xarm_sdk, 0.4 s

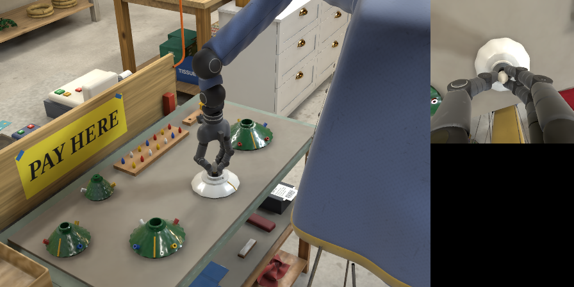R 619 -259 90, 3 -2 -100, -44 -90 1, 8, tips 0 -19 176, 15 13 178, -15 12 177. Base. Camera -152 899 1070, 46 -70 -54, -85 -53 -3
arm.set_servo_cartesian([618.7, -258.5, 90.3, 179.7, -2.1, -25.9])
arm.set_gripper_position(47)
arm.move_thumb(0.0, -18.6, 175.9)
arm.move_index(15.2, 13.1, 177.8)
arm.move_middle(-15.2, 11.7, 177.4)
base.move(0.0, 0.0, 0.0)

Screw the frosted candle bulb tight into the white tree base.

arm.set_servo_cartesian([621.3, -260.3, 89.6, 181.2, -1.9, -72.2])
arm.set_gripper_position(0)
arm.move_thumb(0.0, -12.8, 173.9)
arm.move_index(15.2, 7.6, 175.8)
arm.move_middle(-15.2, 6.8, 175.6)
